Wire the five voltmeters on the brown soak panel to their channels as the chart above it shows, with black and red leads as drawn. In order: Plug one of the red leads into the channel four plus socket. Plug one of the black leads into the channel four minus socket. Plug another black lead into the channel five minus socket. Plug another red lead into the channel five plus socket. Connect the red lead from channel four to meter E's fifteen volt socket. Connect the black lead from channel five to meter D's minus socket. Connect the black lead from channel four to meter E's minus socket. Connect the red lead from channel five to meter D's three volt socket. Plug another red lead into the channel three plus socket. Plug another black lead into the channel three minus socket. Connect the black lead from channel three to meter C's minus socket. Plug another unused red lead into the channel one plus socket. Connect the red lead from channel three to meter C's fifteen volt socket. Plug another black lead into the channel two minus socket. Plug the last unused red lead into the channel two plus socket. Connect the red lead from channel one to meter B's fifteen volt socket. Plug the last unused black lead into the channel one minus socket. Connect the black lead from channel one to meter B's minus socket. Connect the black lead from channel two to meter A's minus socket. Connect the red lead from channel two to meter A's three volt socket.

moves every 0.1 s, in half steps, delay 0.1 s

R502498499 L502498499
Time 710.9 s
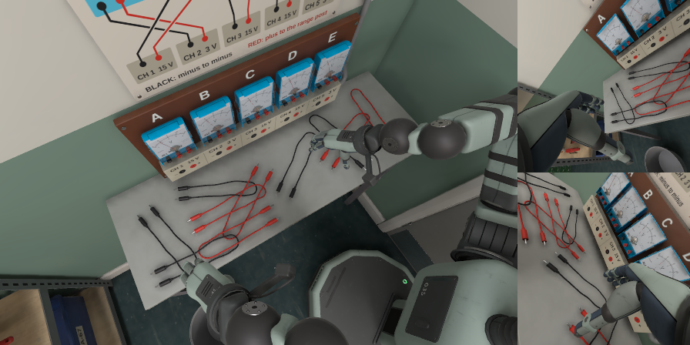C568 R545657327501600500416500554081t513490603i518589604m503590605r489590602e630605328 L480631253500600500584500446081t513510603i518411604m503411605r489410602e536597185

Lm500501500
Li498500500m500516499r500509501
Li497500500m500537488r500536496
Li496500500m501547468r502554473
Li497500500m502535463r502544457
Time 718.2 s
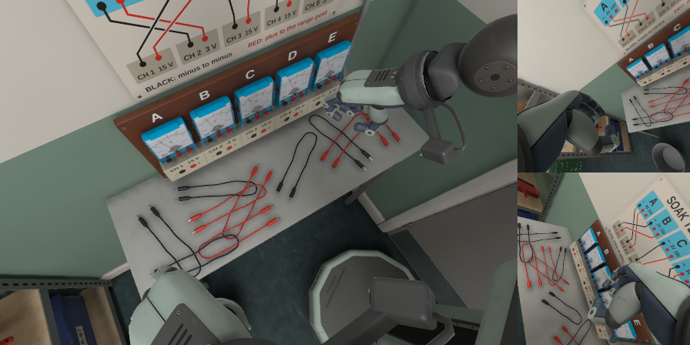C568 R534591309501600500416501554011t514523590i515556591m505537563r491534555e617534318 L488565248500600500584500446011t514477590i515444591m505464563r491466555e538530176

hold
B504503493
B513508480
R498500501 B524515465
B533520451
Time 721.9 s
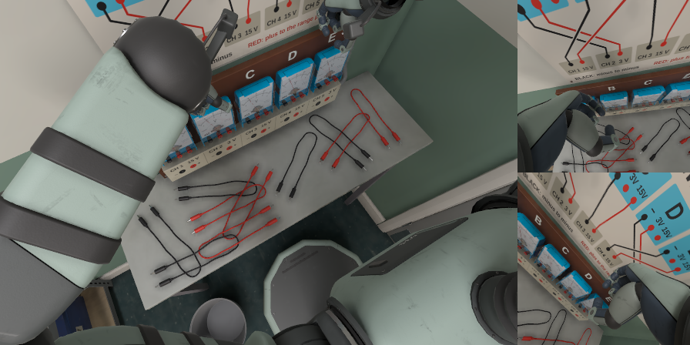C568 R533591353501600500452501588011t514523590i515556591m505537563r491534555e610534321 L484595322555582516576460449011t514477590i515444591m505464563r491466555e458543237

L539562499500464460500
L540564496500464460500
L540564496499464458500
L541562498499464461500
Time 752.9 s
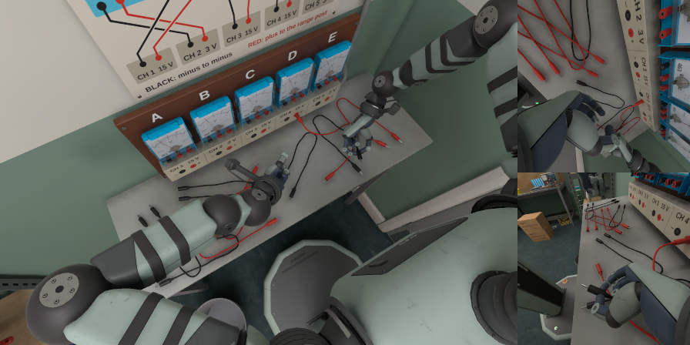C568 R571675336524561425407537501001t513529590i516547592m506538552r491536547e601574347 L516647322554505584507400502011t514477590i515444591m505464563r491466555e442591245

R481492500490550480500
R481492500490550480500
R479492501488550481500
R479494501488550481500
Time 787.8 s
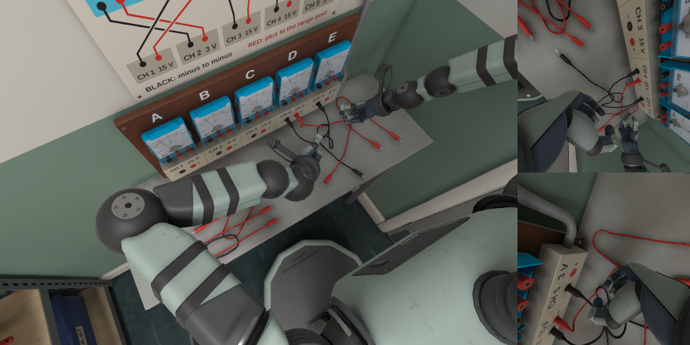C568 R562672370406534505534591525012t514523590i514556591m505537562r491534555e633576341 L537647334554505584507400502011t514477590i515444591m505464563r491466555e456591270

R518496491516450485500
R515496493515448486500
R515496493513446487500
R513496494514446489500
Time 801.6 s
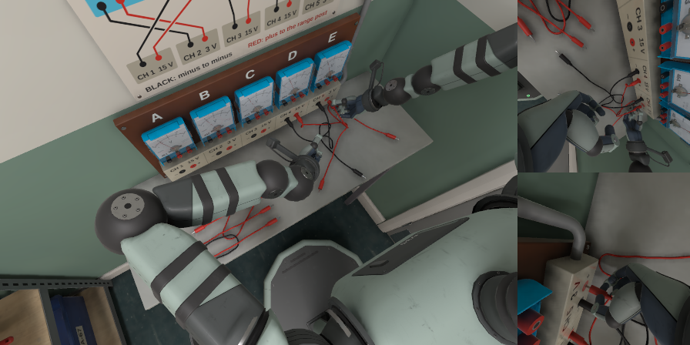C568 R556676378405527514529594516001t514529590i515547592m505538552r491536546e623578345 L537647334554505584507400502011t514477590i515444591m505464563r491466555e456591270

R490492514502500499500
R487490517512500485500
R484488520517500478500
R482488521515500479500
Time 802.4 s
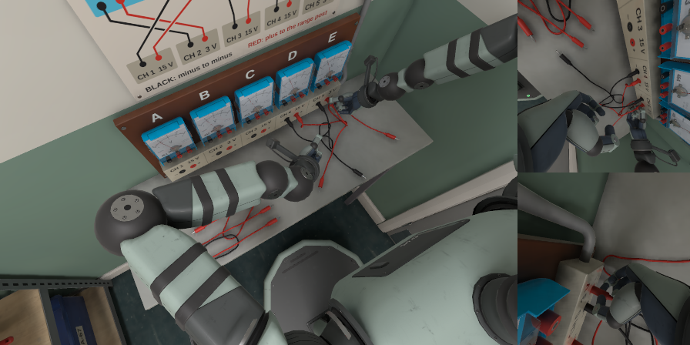C568 R554676381407534514536591518001t512529589i515548592m505538552r491536546e619576346 L537647334554505584507400502011t514477590i515444591m505464563r491466555e456591270

hold
hold
R493494507t503509496i502490495
R497496499t500500501i500499500
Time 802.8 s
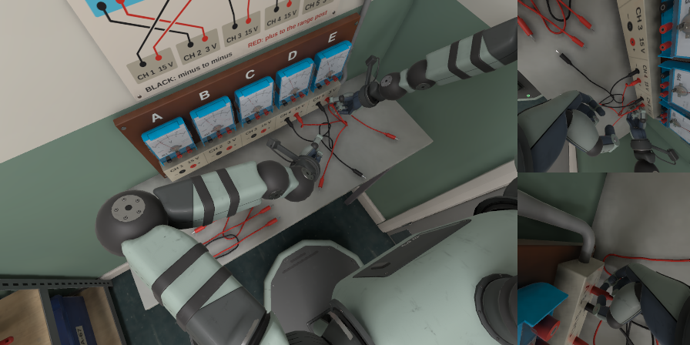C568 R554675381406532514534593517001t511530589i515548592m505538552r491536546e619577346 L537647334554505584507400502011t514477590i515444591m505464563r491466555e456591270

R500498496t500499500i500501500
R500498493
R502498492t500500499i500501500
R506496491t500499500i500501500
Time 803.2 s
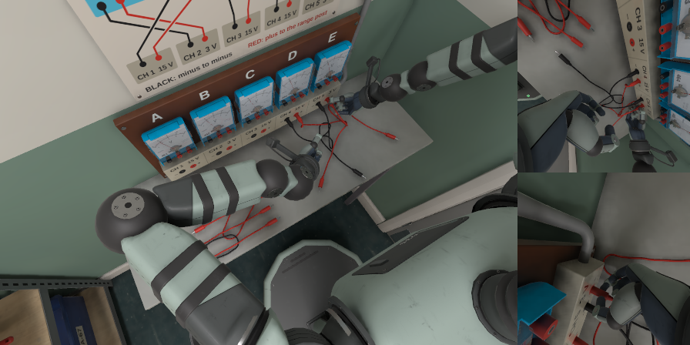C568 R555675381406530514533593519004t511527590i515549592m505538552r491536546e621577346 L536647334554506584507400502011t514477590i515444591m505464563r491466555e455591270

R517494489t500496500i500504500
R528492487t500498500i500501500
R541486483t500496500i499505499m500499502r500499502
R547482477502498499500t502497500i499505499m500499505r500499504
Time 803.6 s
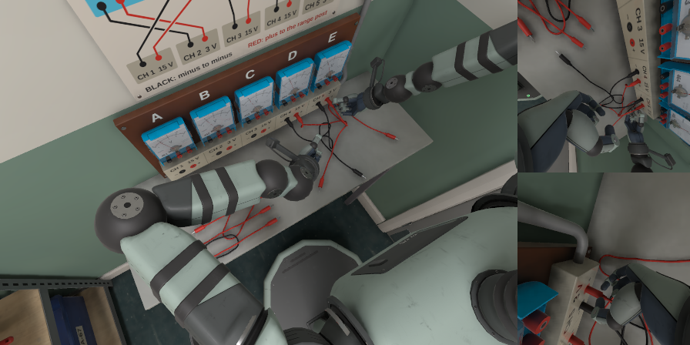C568 R558675379406530514533593519008t511525590i515552593m505538552r491536546e624576345 L536647334554505584507400502011t514477590i515444591m505464563r491466555e456591270

R525480465508484497500r500499505
R495478454515468498500t503500501i500502500m500500505r500499505
R477478448521458496500m500500505r500499504
R476480451523454495500r500499504
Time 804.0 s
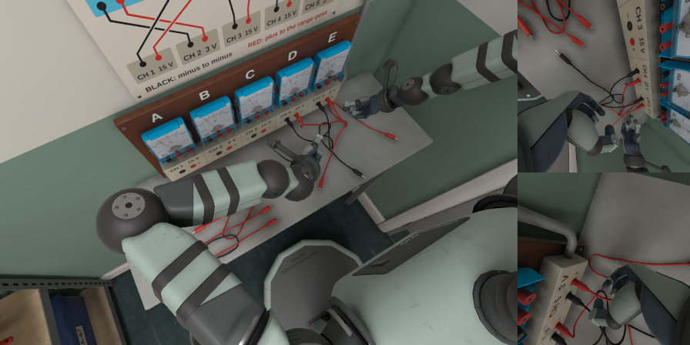C568 R563671372405531505531591527012t513522590i514557592m505537557r491535552e630572342 L537647334554505584507400502011t514477590i515444591m505464563r491466555e456591270

R481482451526452496500m500500503
R485484453526452496500
R486488455525452498500
R484490456526452500500
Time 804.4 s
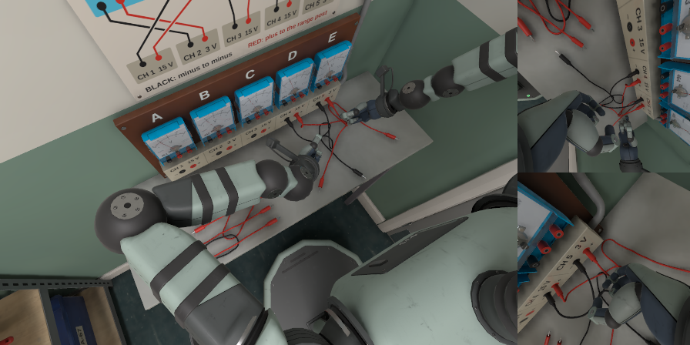C568 R559668362409536479521583551011t514523591i514557592m505537562r491534555e627568341 L536647334554505584507400502011t514477590i515444591m505464563r491466555e456591270

R486492455526452500500
R487494456526454500500
R488496458527454502500
R488500458528454503500
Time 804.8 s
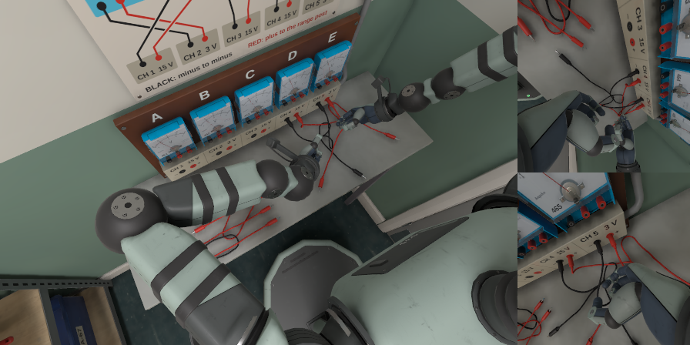C568 R556666352420542457500572570011t514523591i514557592m505537562r491534556e624566342 L537647334554505584507400502011t514477590i515444591m505464563r491466555e456591270

R489502460528454503500
R490504461528454503500
R491506463529454505500
R491510463528454506500
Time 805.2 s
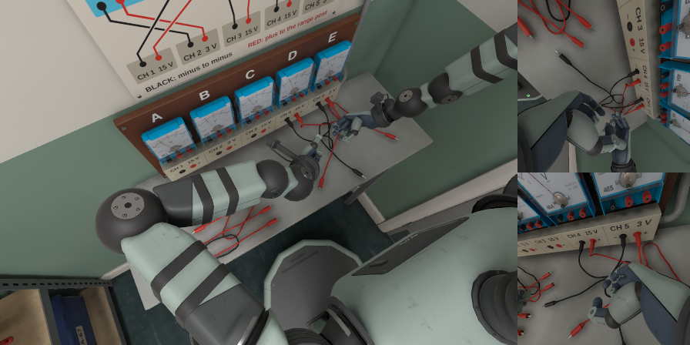C568 R554667344436551442473556578011t514523591i514557592m505537562r491534556e620566343 L537647334554506584507400502011t514477590i515444591m505464563r491466555e456591270

R489512464529456508500
R490514466530456510500
R491516468530456510500
R492518469530456510500
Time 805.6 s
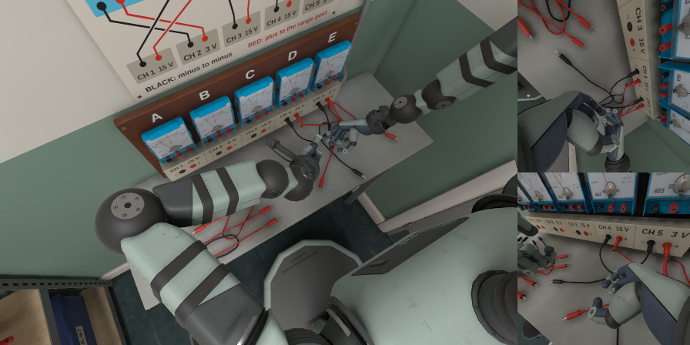C568 R553670337454561435445538574011t514523591i514557592m505537562r491534556e616569344 L537647334554505584507400502011t514477590i515444591m505464563r491466555e456591270

R491520470531458511500
R492524472532458513500
R492526472532458513500
R492526472530460514500
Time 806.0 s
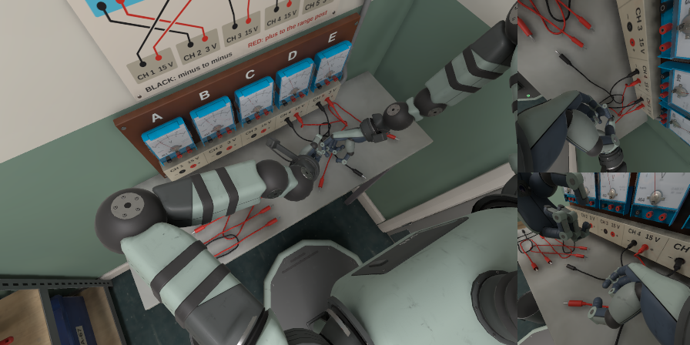C568 R552675331469572438421517559011t514523591i514557592m505537562r491534556e611574346 L536647334554505584507400502011t514477590i515444591m505464563r491466555e456591270

R493522478525468513500
R495518484518476510500
R498510489509488504500
hold
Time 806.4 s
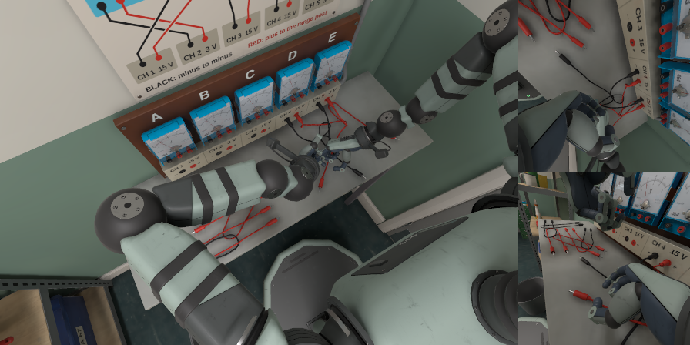C568 R551680327477580445408501540011t514523591i514557592m505537562r491534556e607579348 L536647334554505584507400502011t514477590i515444591m505464563r491466555e456591270

R501498497502500499500
hold
R497502495500498500500
R489518479500492500500
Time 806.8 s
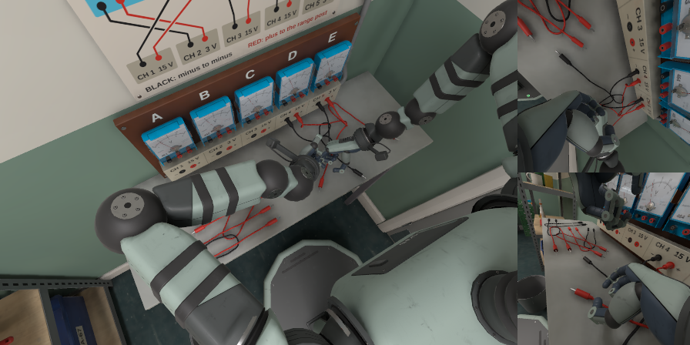C568 R551681326478581446408500538011t514523591i514557592m505537562r491534556e606579348 L537647334554505584507400502011t514477590i515444591m505464563r491466555e456591270

R479534463501486497500
R480538465501488497500
R489530479
R498522489
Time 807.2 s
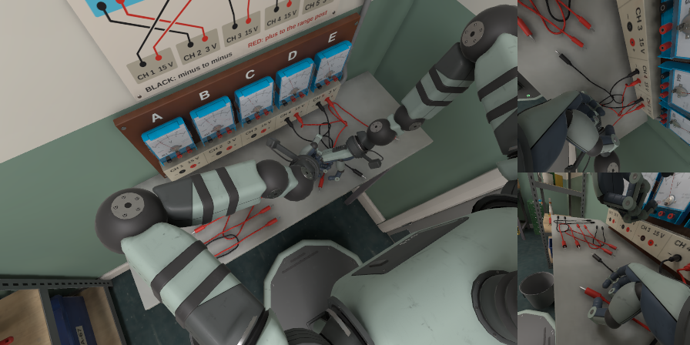C568 R548687321483581444405501531011t514523591i514557592m505537562r491534556e600585348 L536647334554505584507400502011t514477590i515444591m505464563r491466555e456591270

R502516496
R502508499
hold
hold
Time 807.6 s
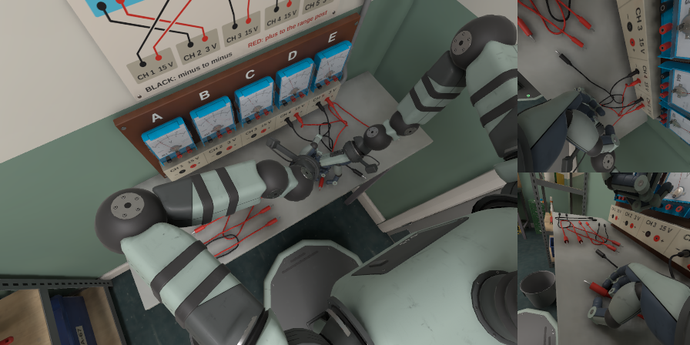C568 R547690320483581444405501531011t514523591i515557592m505537562r491534555e599588348 L537647334554505584507400502011t514477590i515444591m505464563r491466555e456591270

R501504497t500499500
R501506497
R501508497
Rr501501500
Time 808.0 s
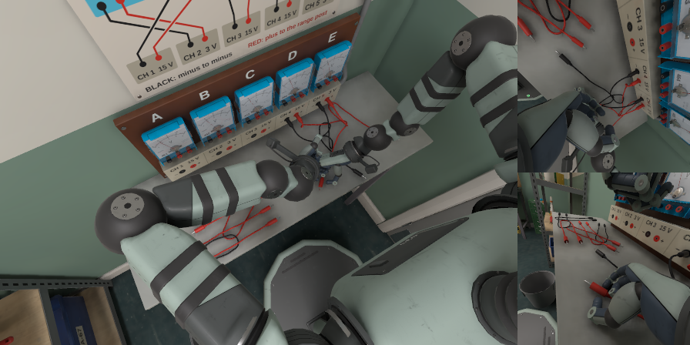C568 R547690320482581445405501531012t515523590i515556591m505537562r491533555e599588348 L537647334554505584507400502011t514477590i515444591m505464563r491466555e456591270

Ri499500500m500499501
Rt499500500r501501501
hold
hold
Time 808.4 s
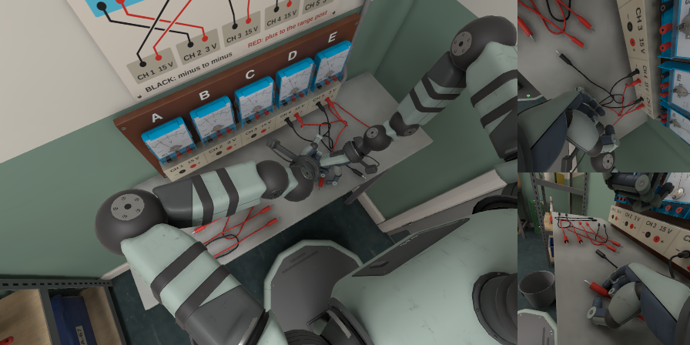C568 R547690320482582445405500531011t515522590i514556591m505536562r492534555e599589348 L537647334554505584507400502011t514477590i515444591m505464563r491466555e456591270

hold
Rr500501502
R502506499m500501501
R499504498t499500501
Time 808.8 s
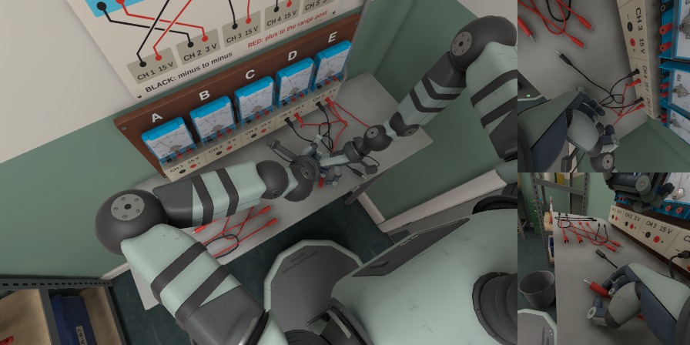C568 R547690320482582445405500531011t515522590i514556591m505536562r492534555e599589348 L537647334554505584507400502011t514477590i515444591m505464563r491466555e456591270

R497504499t500503500i500497500m500501500r499500501
Rt500505500i500495500
hold
Ri501495500
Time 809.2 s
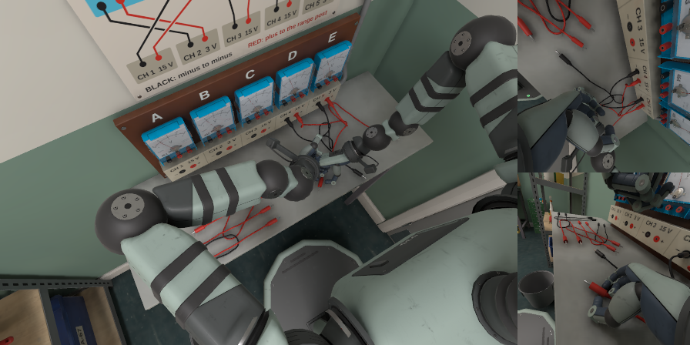C568 R547690320482582445405501531007t515525590i515553591m505537562r491533555e599588348 L536647334554505584507400502011t514477590i515444591m505464563r491466555e456591270

Ri501495500
Rt500502500
Rt499500500i500501500
Rt500501499i500498499r501500500
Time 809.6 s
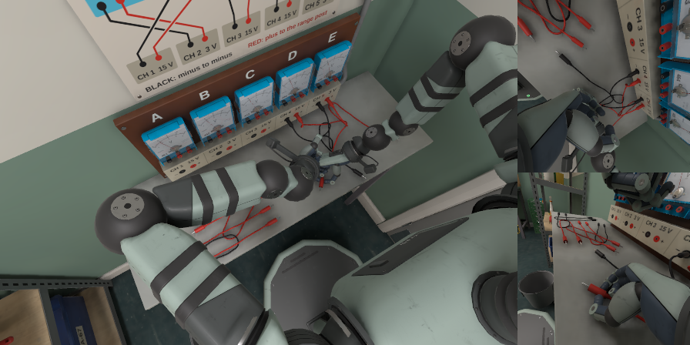C568 R546690320482582445405501531004t515527590i516549592m505537562r491533555e599588348 L536647334554505584507400502011t514477590i515444591m505464563r491466555e456591270

Rt500504498i501495498m500500498r500501498
Rt500506498i501492497m500500497r500500497
Rt500506498
Rm500500497r500500498
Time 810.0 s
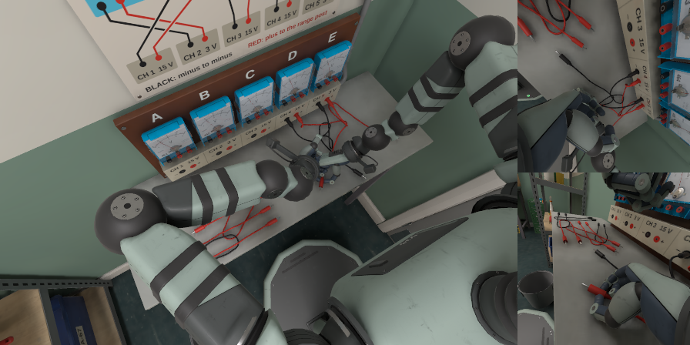C568 R546690320482582445405501531002t515527590i516547591m505537560r491534553e599588348 L536647334554505584507400502011t514477590i515444591m505464563r491466555e456591270

Ri501494497r500500498
Rm500500497r500500498
Rr500500498
R506492501498502497500t501511495i502490494m500500497r501500498
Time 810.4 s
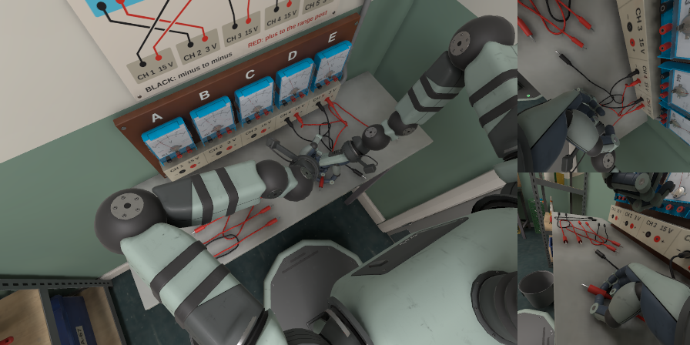C568 R546690320483582445405501531002t515528590i515547591m505537557r491534551e599588348 L536647334554505584507400502011t514477590i515444591m505464563r491466555e456591270

R509472506494508494500t502516491i503485490r501501498
R511456517488518489500t502515492i503486491m500500498r500501498
R514454526482530478500t501510495i501490494m500500498r500501498
R518458532478538473500t501507497i501493496
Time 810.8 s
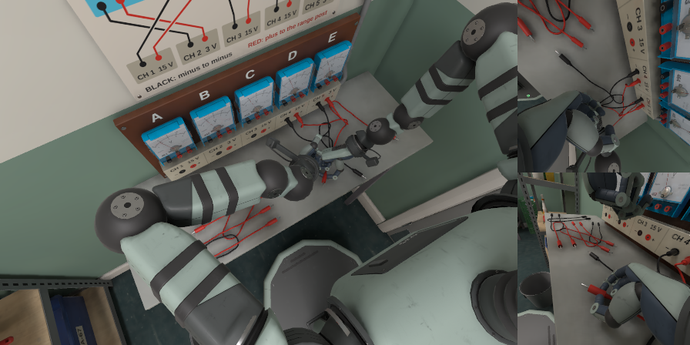C568 R548684323483579441408509539001t514528590i516547591m505537554r492535549e601583348 L536647334554505584507400502011t514477590i515444591m505464563r491466555e456591270

R518464532478542473500m500501498r500501499
R518468532480544472500m500501499r500501499
R516470533481544474500
R516472530482546476500
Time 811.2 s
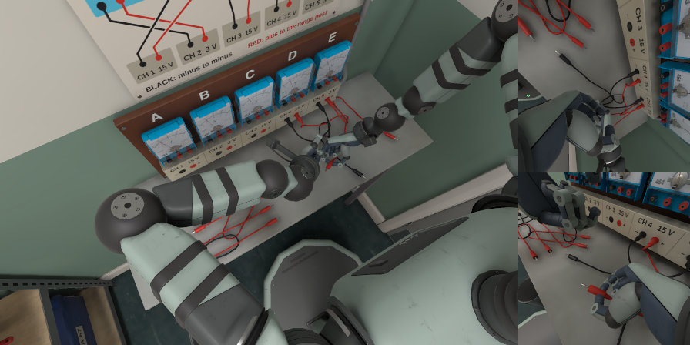C568 R552677330478574436429533562002t514528590i516547591m505538552r492536547e604570346 L537647334554505584507400502011t514477590i515444591m505464563r491466555e456591270

R516474530484548479500
R516476530487548480500
R516476530487550480500
R516476530490550480500
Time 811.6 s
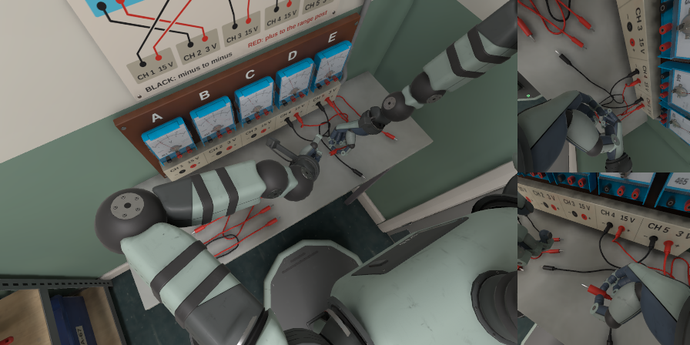C568 R555672337467571437460549577002t514528590i516547591m505538552r492536547e605561342 L537647334554505584507400502011t514477590i515444591m505464563r491466555e456591270

R515476531492552484500
R516478530493554485500
R516478530497554488500
R515478531498554489500
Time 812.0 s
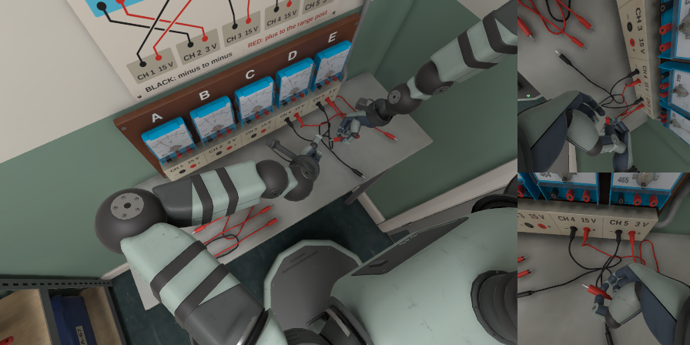C568 R558667344453572449497557582002t514528590i516547591m505538552r492536547e605554338 L536647334554505584507400502011t514477590i515444591m505464563r491466555e456591270

R512478530499554491500
R512480530503554493500
R513480532504554495500
R511480533506556498500
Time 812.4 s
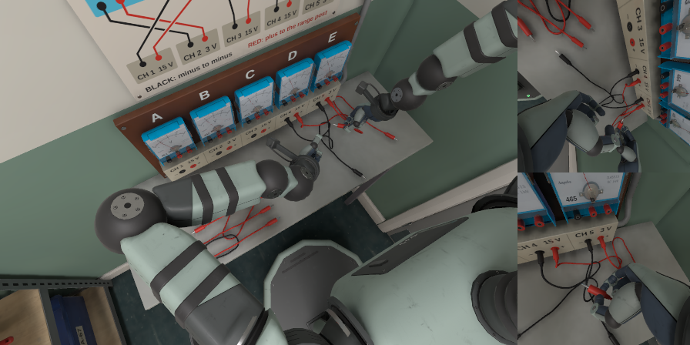C568 R560663352441575470532555577002t514528590i516547591m505538552r492536547e603548334 L536647334554505584507400502011t514477590i515444591m505464563r491466555e456591270

R512480535507556500500
R511482536510554501500t501510495i502491495
R507482538512554504500t501508496i501493496
R504484545513554506500t501510495i501491495
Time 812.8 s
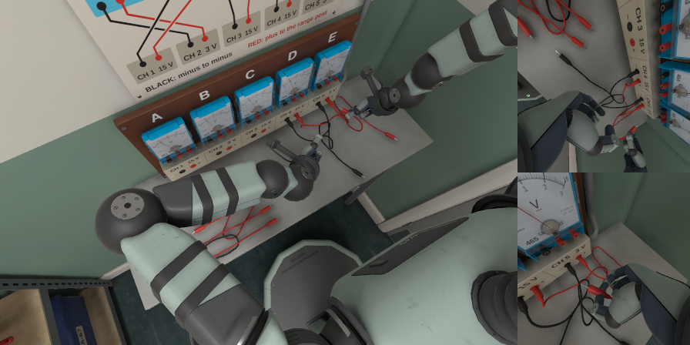C568 R562659361435576500559551562002t514528590i518547591m505538552r492536547e599544331 L537647334554505584507400502011t514477590i515444591m505464563r491466555e456591270

R500486552515554509500t501509496i499492496
R494490554514544508500t501510495i500490494
R489494547508526505500t502512494i499489493
R491498531504510502500t503511495i501490494
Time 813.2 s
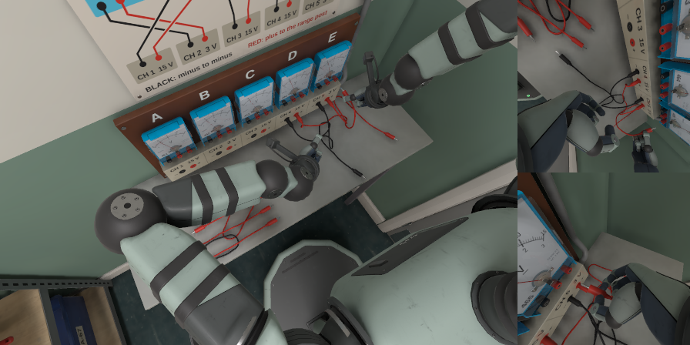C568 R562656373436571529575550544002t514528590i517546591m505538552r492536547e591545330 L536647334554505584507400502011t514477590i515444591m505464563r491466555e456591270

R496500512503504501500t502508496i499493496
hold
R501498497
hold
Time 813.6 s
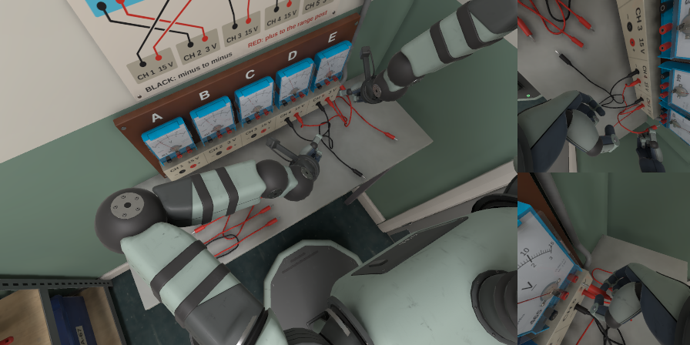C568 R561657376436570532576550542002t514528590i516547591m505538552r492536547e589546331 L536647334554505584507400502011t514477590i515444591m505464563r491466555e456591270

R501500502493500497500
R500502512482502490500
R498502515478504488500
R496500509485504491500
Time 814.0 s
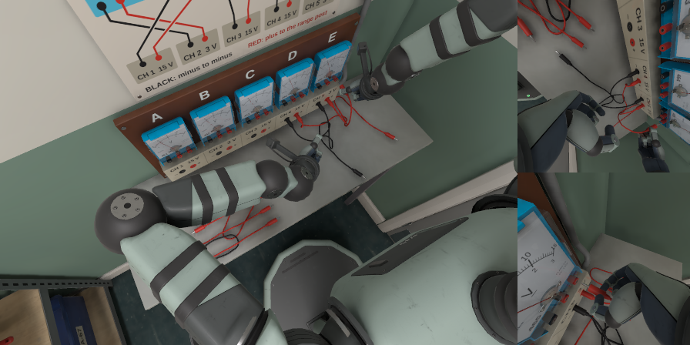C568 R561657378440575527578550538002t514528590i516547591m505538552r492536547e589546331 L536647334554505584507400502011t514477590i515444591m505464563r491466555e456591270

R498500501492502495500
hold
hold
hold
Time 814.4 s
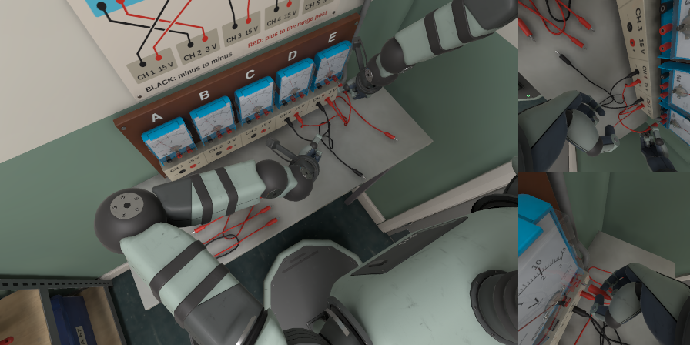C568 R560658378442578523580549534002t514528590i516547591m505538552r492536547e588547331 L536647334554505584507400502011t514477590i515444591m505464563r491466555e456591270

hold
R507496489
R511494479
R508496483
R504498491
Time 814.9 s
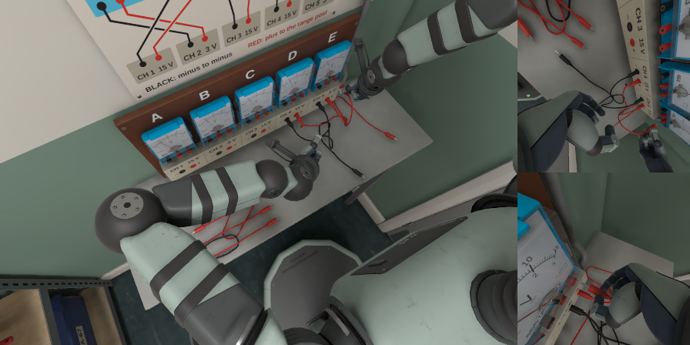C568 R562657377442578523580549534002t514528590i516547591m505538552r492536547e589546330 L536647334554505584507400502011t514477590i515444591m505464563r491466555e456591270

hold
hold
R493498504
R488496507
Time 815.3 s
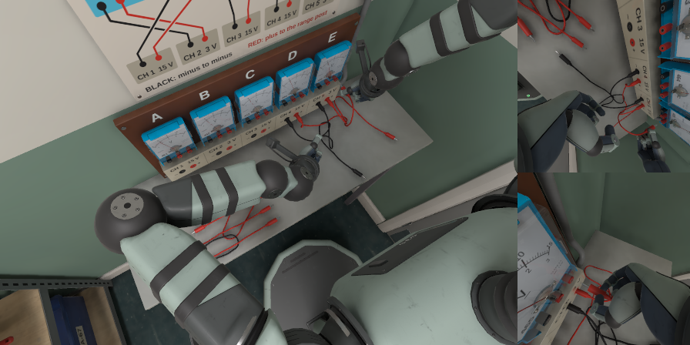C568 R562657376442578523580549534002t514528590i516547591m505538552r492536547e589545330 L536647334554505584507400502011t514477590i515444591m505464563r491466555e456591270

R492496505
R497498502
hold
hold
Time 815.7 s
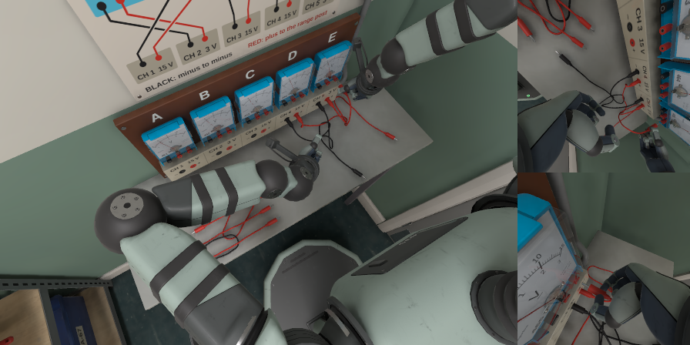C568 R560657377442578523580549534002t514528590i516547591m505538552r492536547e588546330 L536647334554505584507400502011t514477590i515444591m505464563r491466555e456591270

hold
R501496497
R499494498
R498494501
R498496504
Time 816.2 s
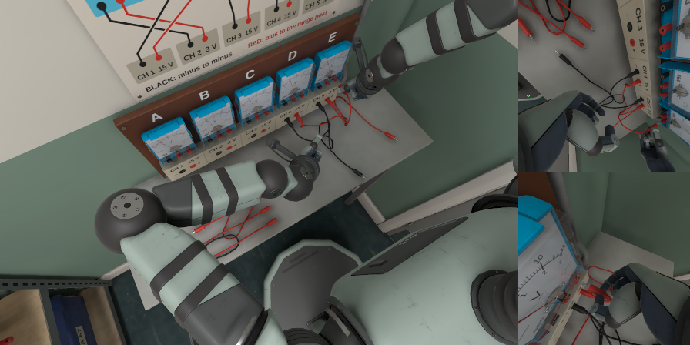C568 R560657377442578523580549534002t514528590i516547591m505538552r492536547e588546330 L536647334554505584507400502011t514477590i515444591m505464563r491466555e456591270

R496498505507502496500
R496498505511504495500
R496498505510506508500
R498498504505508518500
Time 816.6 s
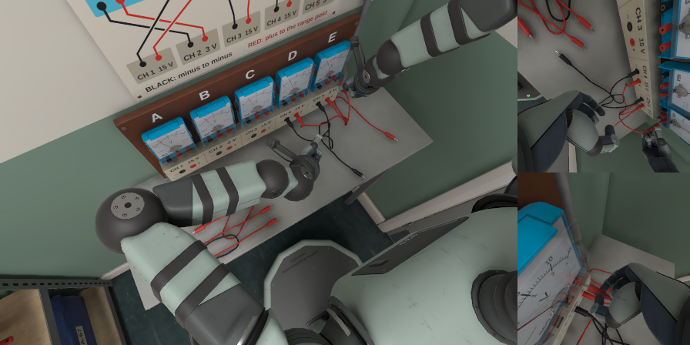C568 R559656379444578527582546535002t514528590i516547591m505538552r492536547e585546329 L536647334554505584507400502011t514477590i515444591m505464563r491466555e456591270

R500498504502506515500
hold
R500498500501500502500t501509496i502491495
Rt501511495i502489494
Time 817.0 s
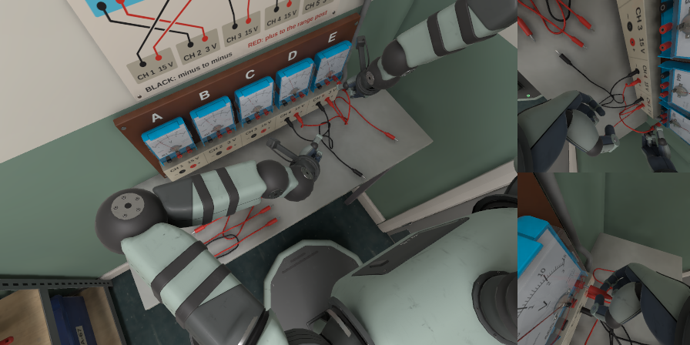C568 R559656380438572531578553533002t514528590i516547591m505538552r492536547e589547331 L537647334554505584507400502011t514477590i515444591m505464563r491466555e456591270

Rt501513494i502488493
R498496501501500502500t502515492i502485490
R496496505501502509500t503516491i503484489
R495498510503504512500
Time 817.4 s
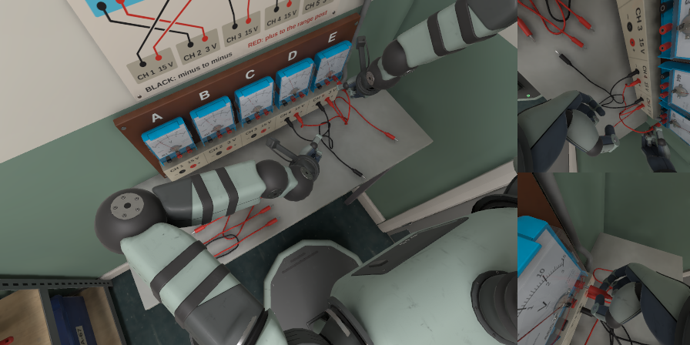C568 R559656380438572531578553533002t513528590i516547592m505538552r492536547e589547331 L536647334554505584507400502011t514477590i515444591m505464563r491466555e456591270

R491496513507504500500i504484489
R488496515512502485500
R485494514516500476500
R485494514515500479500
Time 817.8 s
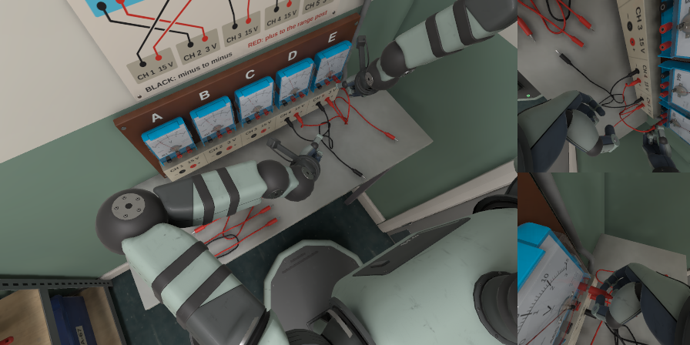C568 R558656381439571536579551533001t513529590i515547592m505538552r492536547e587547331 L537647334554505584507400502011t514477590i515444591m505464563r491466555e456591270

R485494517504500495500
R486496518494500513500
R489496516495500515500
hold
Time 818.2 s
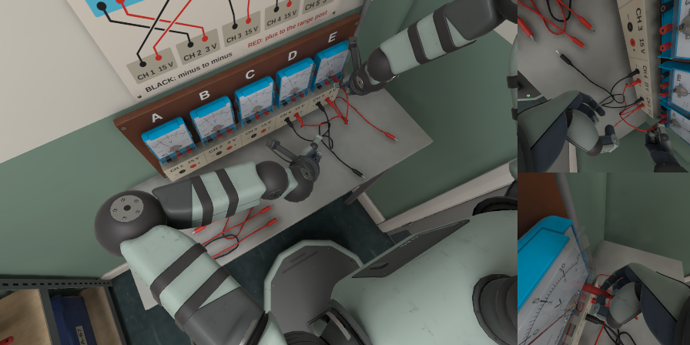C568 R557656383443573537582546534001t512529589i515547592m505538552r492536547e583548330 L537647334554505584507400502011t514477590i515444591m505464563r491466555e456591270

hold
hold
R493496504501498502500t503508496i502491495 L491500496
R499496498t500499500i500499500 L483500492
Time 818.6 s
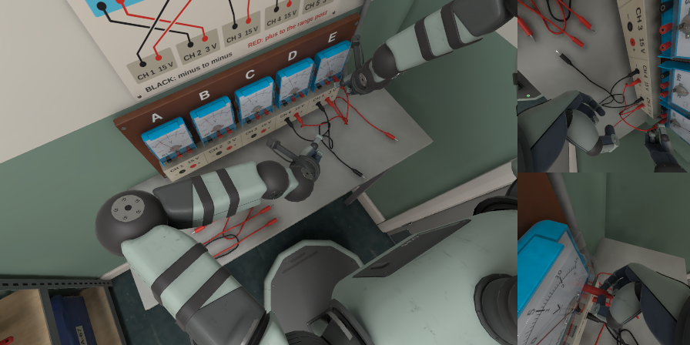C568 R557656383441572537581549533001t512529589i515547592m505538552r492536547e584548331 L537647334554505584507400502011t514477590i515444591m505464563r491466555e456591270

R501498494i500501500 L473500484
R503498493t500499500 L467498478
R504496491t500499500i500501500 L465498475
R505494490i500501500 L465498475
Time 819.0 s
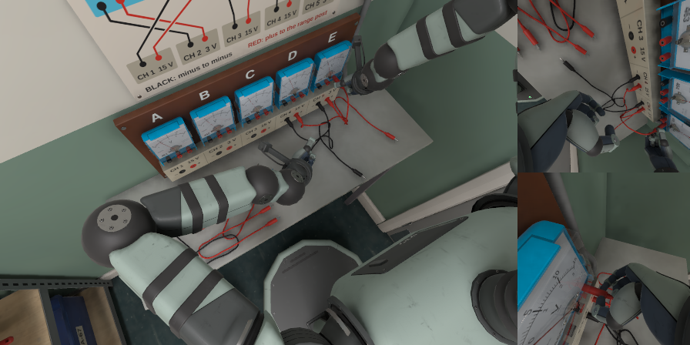C568 R558656383440571537580549534004t512527590i515549592m505538552r492536547e585548331 L531647331553506584507400502011t514477590i515444591m505464563r491466555e451591265

R511488488t500496500i499503500 L465498475
R518480484t500499500i499501499 L466498476
R529472475t500496500i499505499m500499502r500499502e517472482 L465498477
R535466466500498500500t501497501i499505500m500499505r500499504 L465498477
